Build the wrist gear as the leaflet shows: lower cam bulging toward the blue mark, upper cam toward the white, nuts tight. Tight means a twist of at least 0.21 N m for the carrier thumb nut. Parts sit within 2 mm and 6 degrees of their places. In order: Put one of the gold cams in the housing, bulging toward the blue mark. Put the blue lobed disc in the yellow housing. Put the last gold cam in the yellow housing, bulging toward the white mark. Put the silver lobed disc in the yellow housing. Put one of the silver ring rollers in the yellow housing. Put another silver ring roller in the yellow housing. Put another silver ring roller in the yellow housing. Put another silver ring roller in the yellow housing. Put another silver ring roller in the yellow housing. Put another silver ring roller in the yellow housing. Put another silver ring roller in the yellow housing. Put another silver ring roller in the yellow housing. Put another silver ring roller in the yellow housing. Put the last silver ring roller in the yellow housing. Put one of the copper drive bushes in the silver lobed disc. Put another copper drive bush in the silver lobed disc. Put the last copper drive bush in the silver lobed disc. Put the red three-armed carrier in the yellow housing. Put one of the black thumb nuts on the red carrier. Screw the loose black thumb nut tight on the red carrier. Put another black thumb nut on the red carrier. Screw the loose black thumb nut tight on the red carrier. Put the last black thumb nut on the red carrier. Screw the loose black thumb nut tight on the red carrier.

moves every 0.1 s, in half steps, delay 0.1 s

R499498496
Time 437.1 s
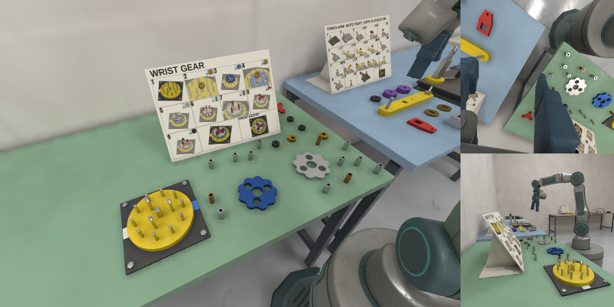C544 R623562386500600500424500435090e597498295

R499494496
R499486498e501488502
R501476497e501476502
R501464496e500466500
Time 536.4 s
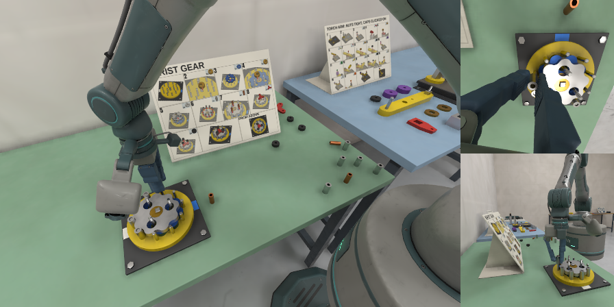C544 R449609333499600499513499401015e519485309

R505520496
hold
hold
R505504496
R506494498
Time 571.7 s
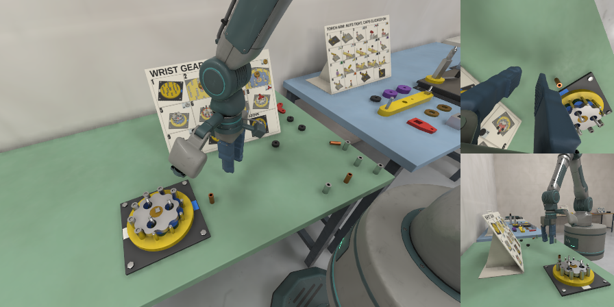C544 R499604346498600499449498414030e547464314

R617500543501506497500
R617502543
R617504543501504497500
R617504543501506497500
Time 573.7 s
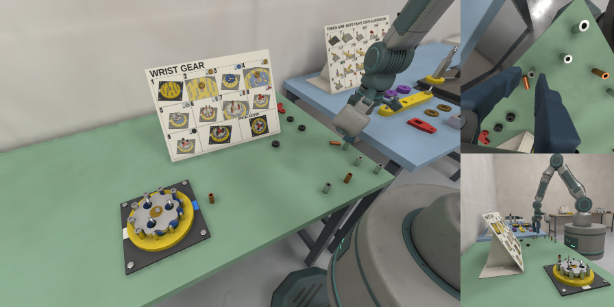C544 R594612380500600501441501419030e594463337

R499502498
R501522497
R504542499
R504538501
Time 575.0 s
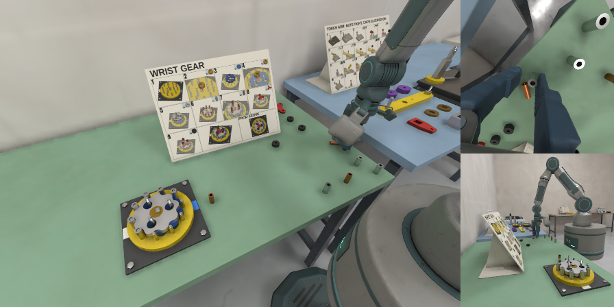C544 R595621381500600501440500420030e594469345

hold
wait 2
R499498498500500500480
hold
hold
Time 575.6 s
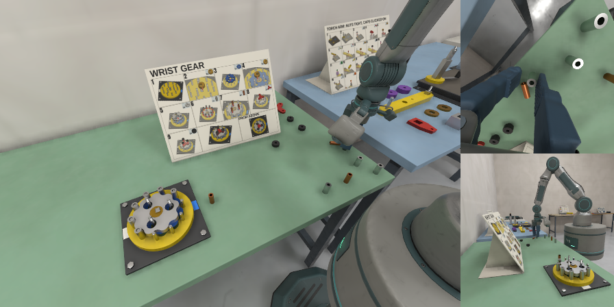C544 R595620381500600501440500420030e594468345

hold
hold
hold
R501488497500500500494
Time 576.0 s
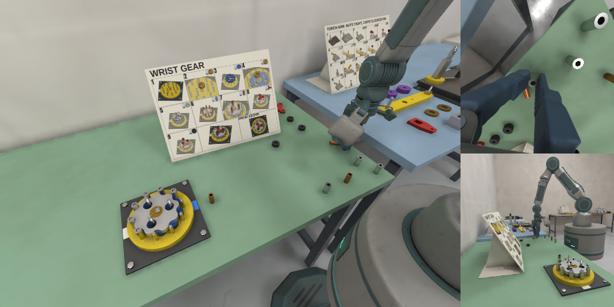C544 R595620381500600501440500420015e594468345

R501468497
R482458489
R450462474500496500500
R418470461500492500500
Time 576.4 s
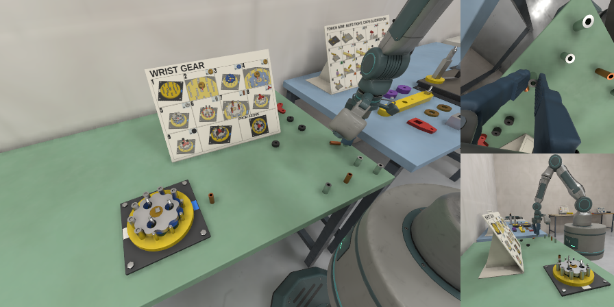C544 R592614380500600501440500420015e593465340

R399474455498490501500
R392478451499490503500
R391482447499488503500
R391482447497486503500
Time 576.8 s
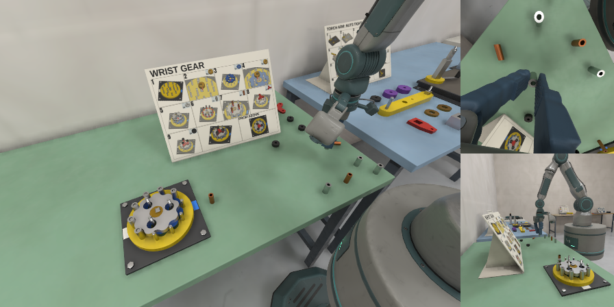C544 R570610370500600501446501416015e582460331

R389484447497484503500
R389486447497484505500
R388486446497484505500
R389486447497484503500
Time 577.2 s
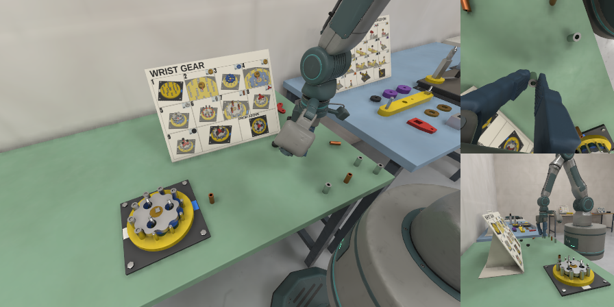C544 R546607360500600499456499410015e570458323

R389488449497482503500
R389488449497482503500
R389488447497484503500
R389490447497484503500
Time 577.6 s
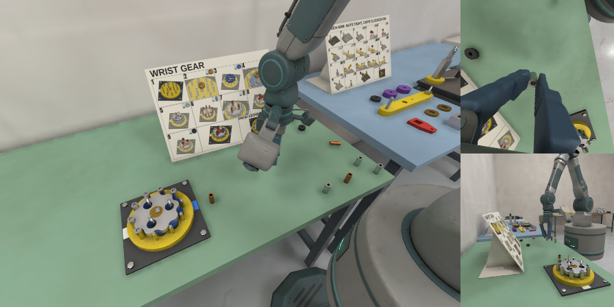C544 R522604349500600498468498405015e559459316

R389490449497482503500
R387492450497484503500
R387492450497486503500
R389494449497486503500
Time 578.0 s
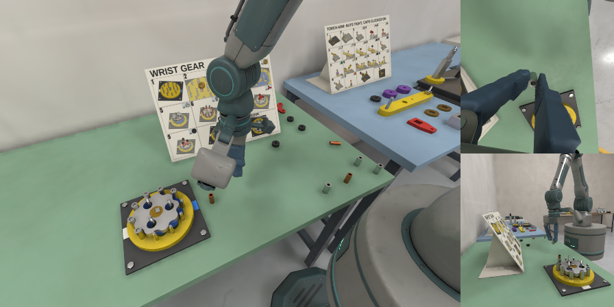C544 R498602338500600497480497402015e548462311

R389494449497486503500
R394498452499488503500
R404500457499492503500
R426506465499494503500
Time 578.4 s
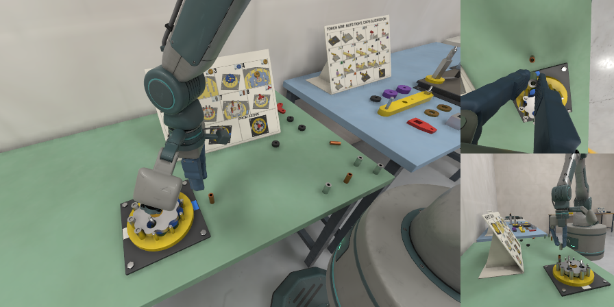C544 R474602327500600496489496401015e536468306

R451516478499496503500
R474516490
R491508497
hold
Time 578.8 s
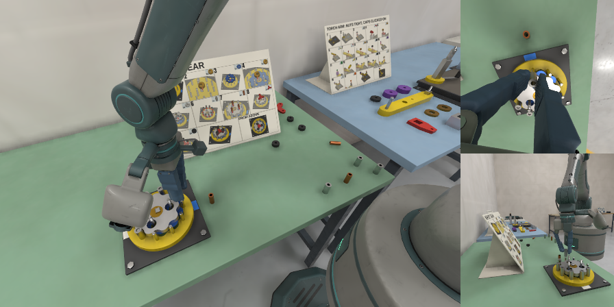C544 R464605323499600495491495400015e528473304

hold
R502496499
hold
hold
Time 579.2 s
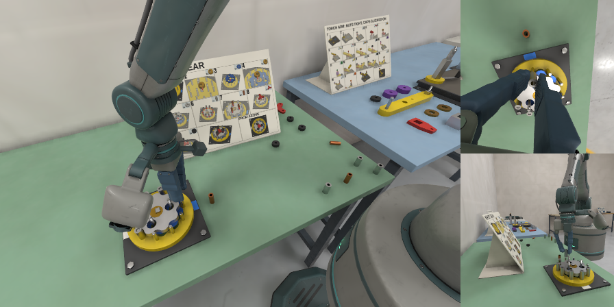C544 R464605323499600495491495400015e528474304

R504498501
R505496503
hold
hold
R502498499
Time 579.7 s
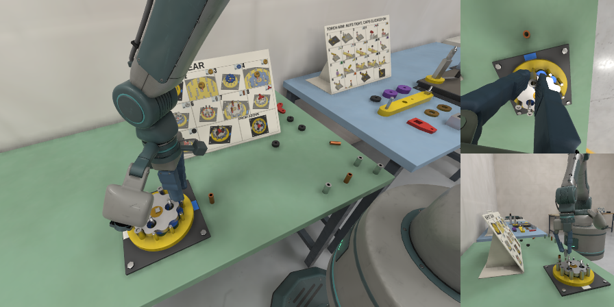C544 R464605324499600495491495400015e528473304

hold
R504502499500498500500
R506506500
R504508501
R503506501
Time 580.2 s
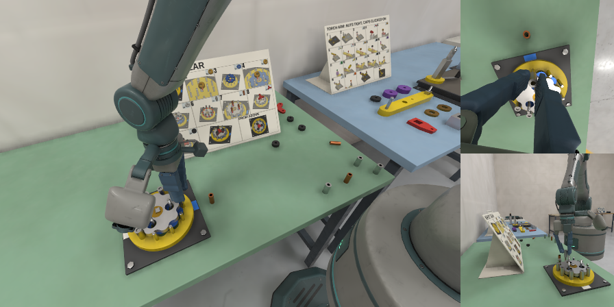C544 R465606324499600495492495400015e528474304

R503504501
R503504501
R503506501
R503508501
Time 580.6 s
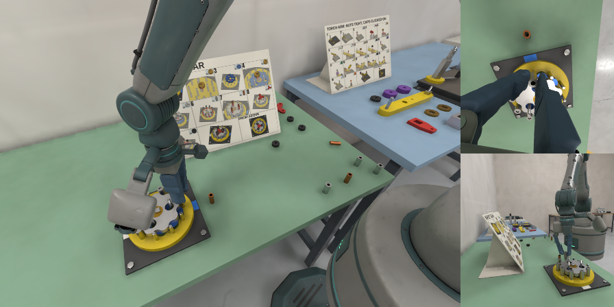C544 R464608324499600495492495400014e527475305

R504510501
R504512499
R504512499
R502512499
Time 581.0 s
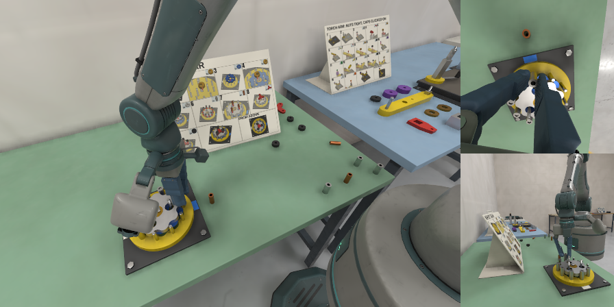C544 R464611324499600495492495400014e526476305

R504506499
R503500497
hold
hold
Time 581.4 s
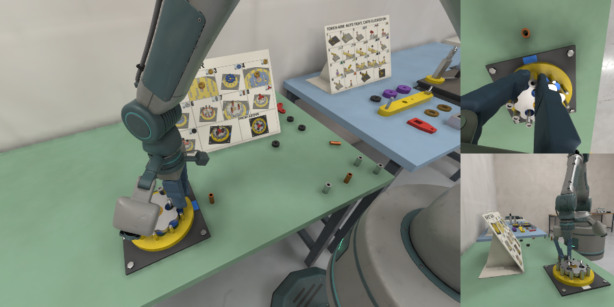C544 R464613324499600495492495400014e525477305

R504498499498500501515
hold
hold
hold
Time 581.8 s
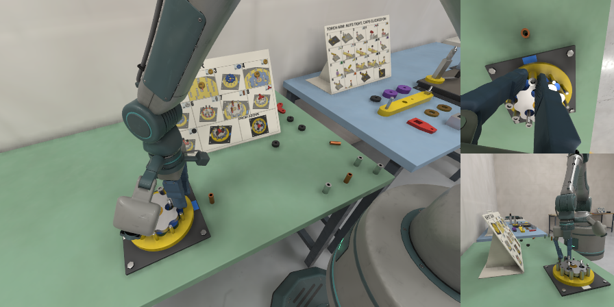C544 R465613324499600495492495400028e525477306

R502496499
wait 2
R501496497
R501488497
R502478499
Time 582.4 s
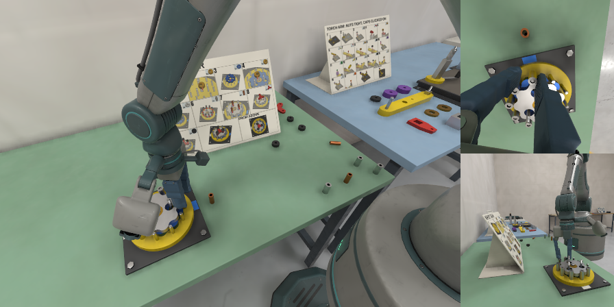C544 R464613323499600495492494400029e525477306

R504464499
R504454501
R521456514500508500500
R553468542500526500500
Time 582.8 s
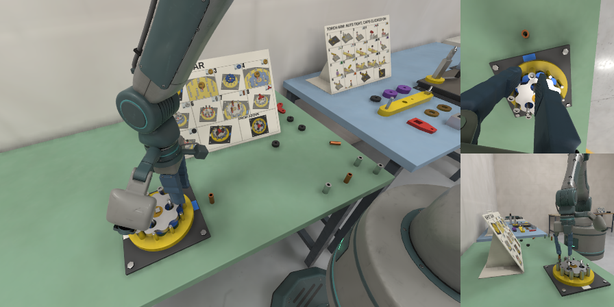C544 R465606323499600495492494400029e528474304

R583480564500542500500
R598488569502554499500
R601494566501562497500
R604498563501570497500
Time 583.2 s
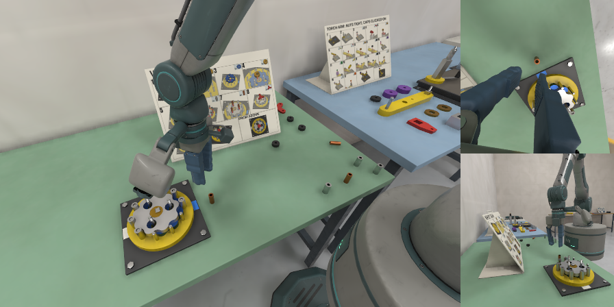C544 R480601335497600495464495407029e539467309

R607500560502576499500
R610502555503582497500
R611502551503584497500
R610502549501586497500
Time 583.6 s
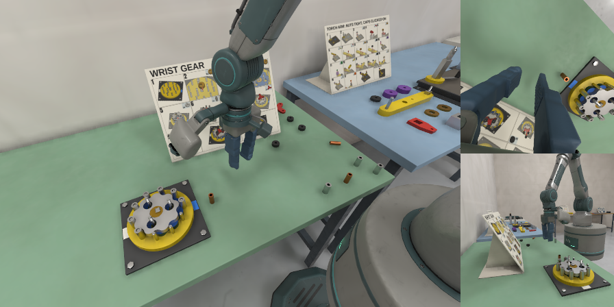C544 R503602348496600497420495441029e551462314

R611502544501586497500
R611504538501588496500
R612504534501588496500
R612506534503586495500
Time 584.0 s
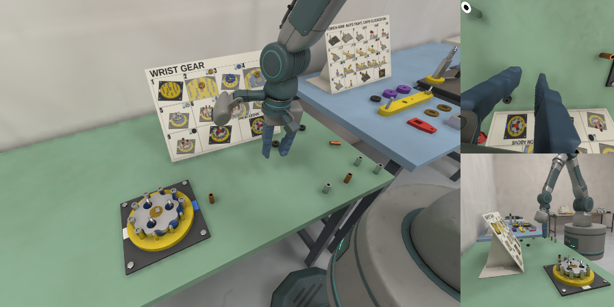C544 R527603357496600499400496502029e562459318

R614506529501586496500
R617506525501586496500
R620508520501584496500
R621510518501580496500
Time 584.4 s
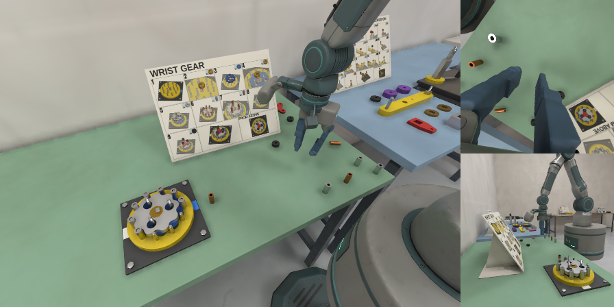C544 R552605364497600501422498563029e573457322

R622510513501576496500
R621512510501570496500
R614514503499560496500
R605516500499548496500
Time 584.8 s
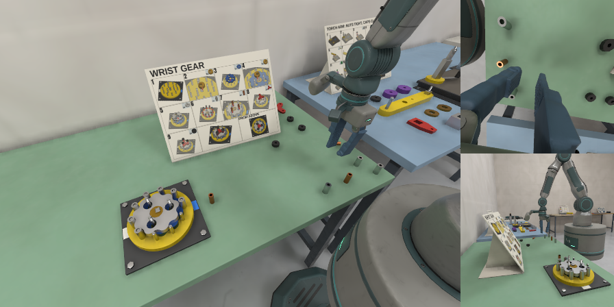C544 R578607367498600501470499595029e586457326

R585516498501536496500
R562518497501526497500
R537514497501514497500
R516506497
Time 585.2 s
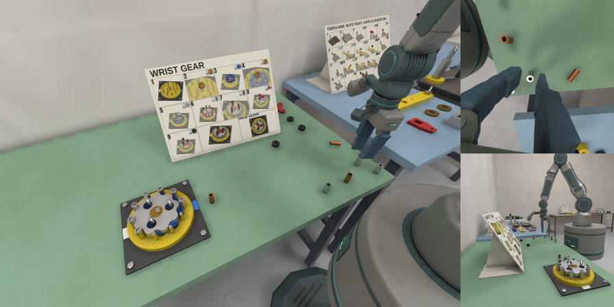C544 R596611367499600501499499600029e595459330

hold
R499498498499500498500
hold
hold
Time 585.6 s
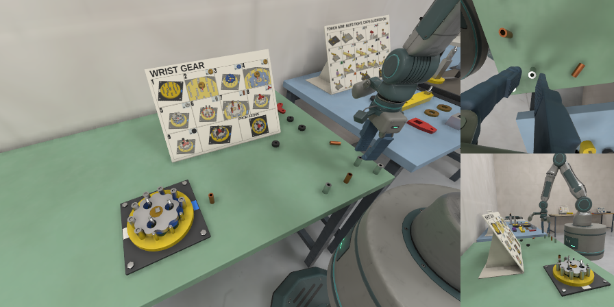C544 R598612367500600500501500600029e596460331

R499522498
R499544498
R499540496
R499522492
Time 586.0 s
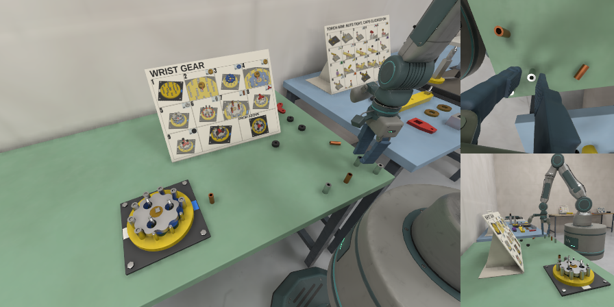C544 R598617367500600500501500600029e596463337

R499508490
R500500494
hold
hold
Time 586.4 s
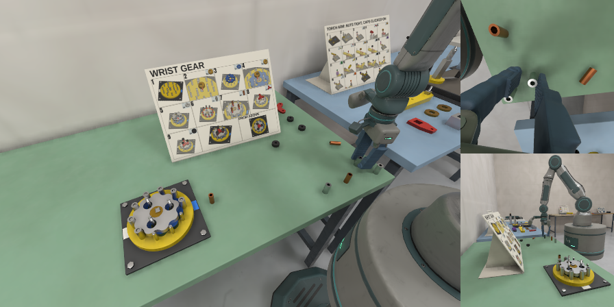C544 R598621366500600500501500600029e597465340

hold
hold
R499498496
hold
hold
R499498498
hold
R499498498500500500480
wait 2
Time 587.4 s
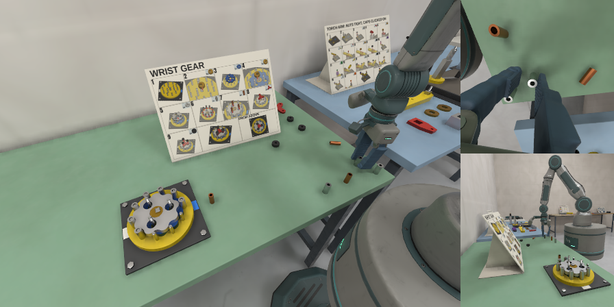C544 R598621366500600500501500600029e596465340

hold
hold
hold
R497496497502500499494
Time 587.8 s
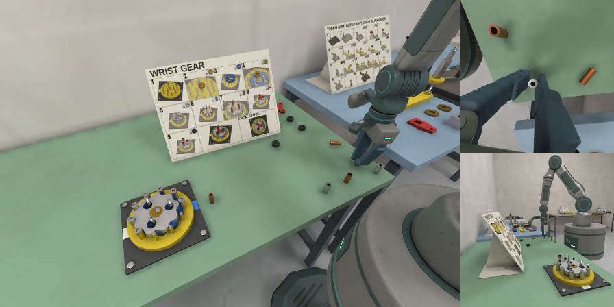C544 R598621366500600500501500600014e596465340

R486482496502498499500
R470470497500494500500
R438466497500488500500
R408470496501482502500
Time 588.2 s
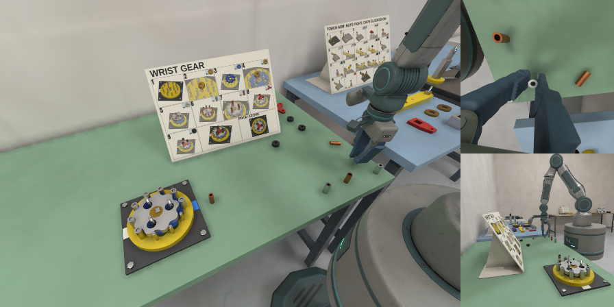C544 R595618366500600501499499600014e594463337

R386474492501476502500
R374476488499470503500
R371480483499466503500
R369482477499462503500
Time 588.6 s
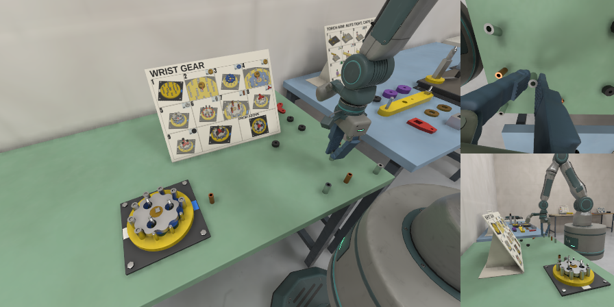C544 R572612365501600501481499598014e580460330

R369482472499460504500
R372482467499460504500
R373484463499458504500
R373486459499456503500
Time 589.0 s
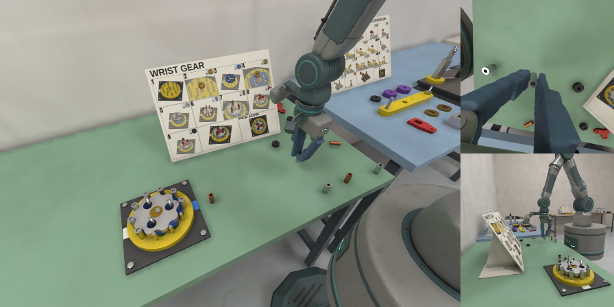C544 R543608360501600501454499589014e566460323

R375488452499456503500
R378488447499456503500
R381488444499456504500
R382488441499458504500
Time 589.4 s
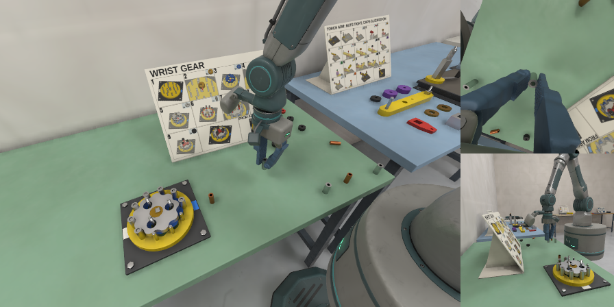C544 R516606350500600502427499569014e554461316

R385490436499460503500
R388492431499462503500
R391494428497464503500
R396496424497466503500
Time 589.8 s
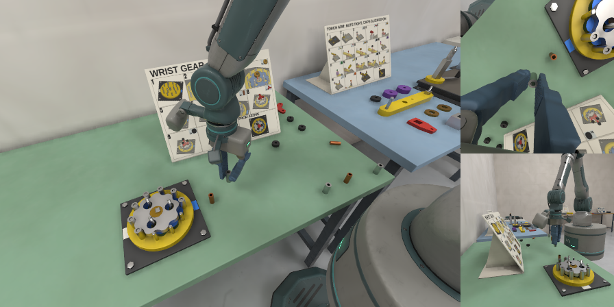C544 R491604337499600502410499544014e542465308

R405498427499472503500
R417500432499478503500
R439504446499484503500
R460508460499490503500
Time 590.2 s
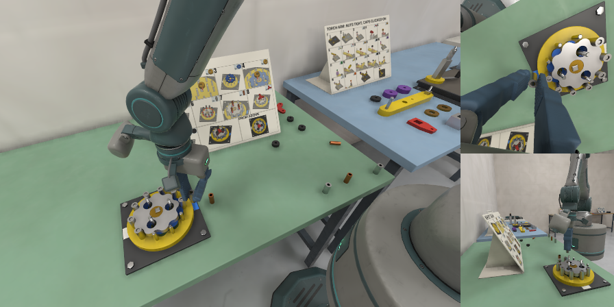C544 R469604321499600501403499523014e532470301

R481504479499494503500
R494500496498498501500
R503498501
hold
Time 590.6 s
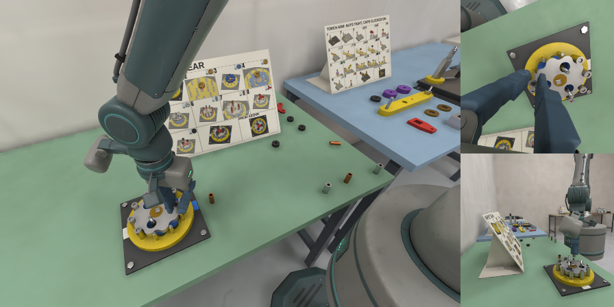C544 R463605316498600501402498518014e528472299

hold
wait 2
R504496501
hold
hold
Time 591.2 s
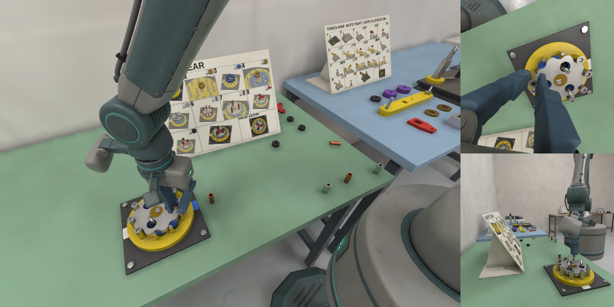C544 R464605316498600500402498519014e528472299

hold
R504502501
R504506501
R504508501
R504506499
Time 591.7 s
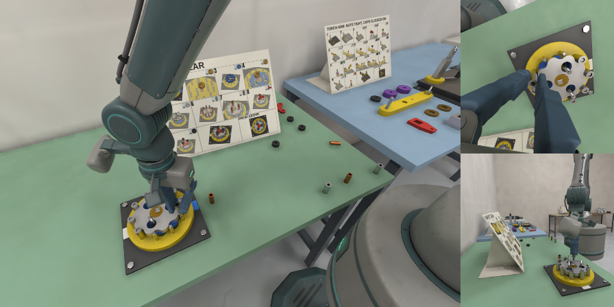C544 R464606316498600500402498519014e528473299

R504504499
R506504500
R506508500
R506510500
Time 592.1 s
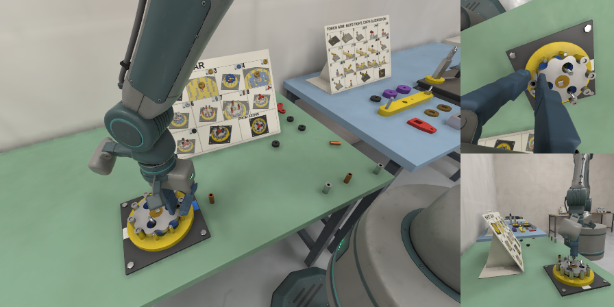C544 R464608316498600500402498519014e527473299

R504512501
R504512499500500500504
R504512499
R504510501
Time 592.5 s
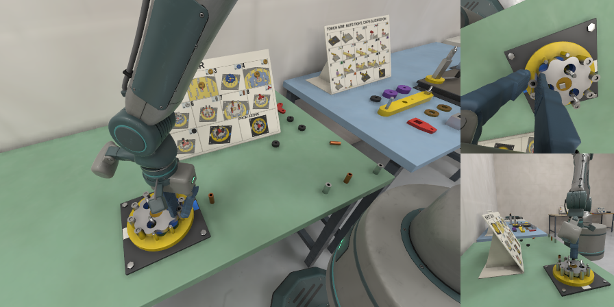C544 R464611316498600500402498519014e526475300

hold
R502500499
hold
hold
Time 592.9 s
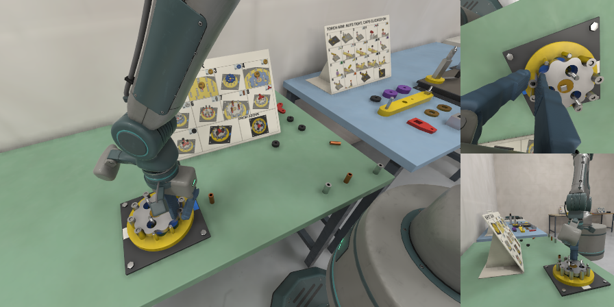C544 R464612316498600500402498519014e525476300

hold
R503498501500500500516
hold
hold
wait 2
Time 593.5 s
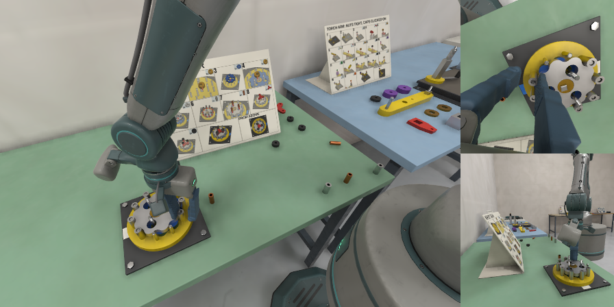C544 R464613317498600500402498519030e524476300

hold
R502496499
hold
R499484498
R502464499
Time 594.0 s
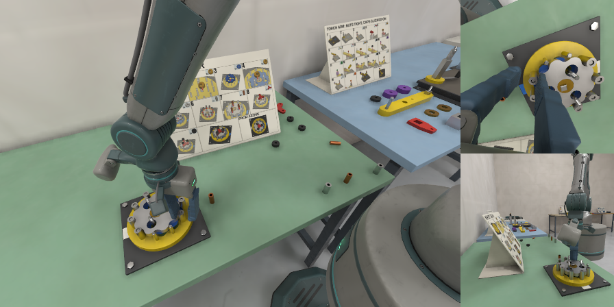C544 R464612317498600500402498519030e525476300

R519456513500506500500
R548464537502516499500
R575478558502528499500
R593488567502538499500
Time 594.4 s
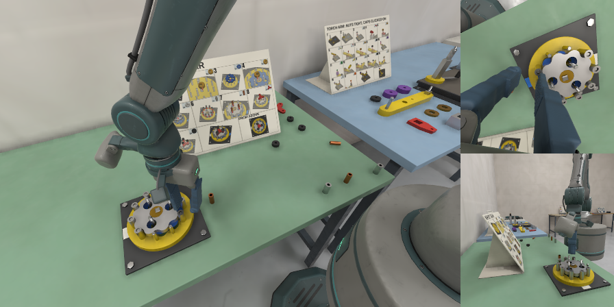C544 R468605320498600501403498524030e530471301

R602492568503546497500
R605494565505550496500
R607496560505554496500
R611496557504560494500
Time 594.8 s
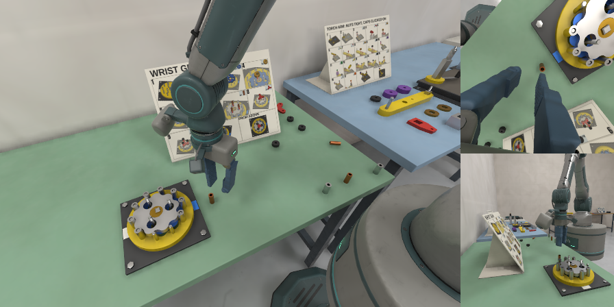C544 R489604334499600503416498554030e542465307

R613498552503564495500
R615498549504566494500
R617500544504566492500
R617500538502568493500
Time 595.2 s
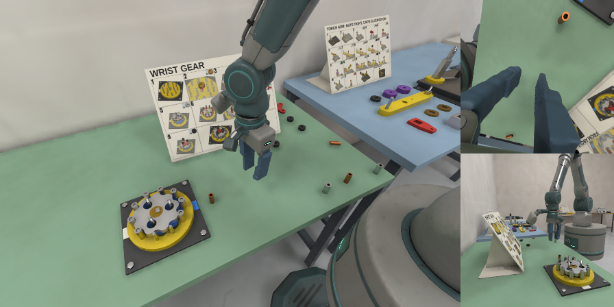C544 R513604346503600504450499587030e553460312

R620500535502570493500
R621500531501570491500
R622502526499570492500
R622502522499570492500
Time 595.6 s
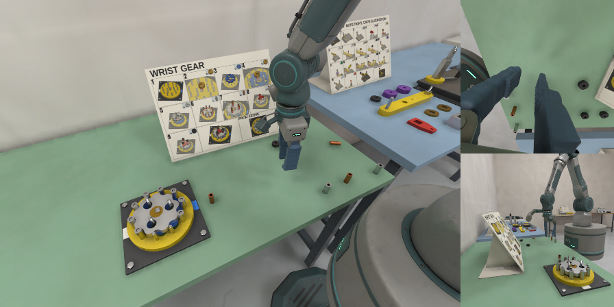C544 R539604354508600500500500600030e563458317

R623502515499568492500
R623504511498566492500
R624504507498562492500
R625506502498560492500
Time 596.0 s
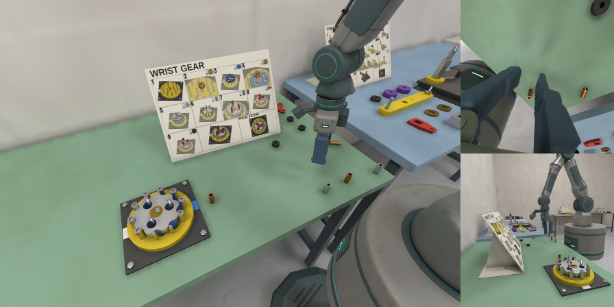C544 R565605357510599493550501587030e576457323

R623506498498556492500
R622508493496552493500
R616510488496544495500
R605512487499536496500
